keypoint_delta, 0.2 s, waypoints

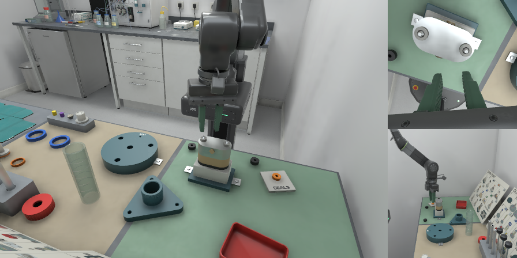R 45 300 484, -1 100 0, -99 -1 -11, 27. Base. Camera 1279, 1 54 84, 100 -2 0

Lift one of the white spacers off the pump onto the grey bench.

R524481463501499492501499508 B500500500
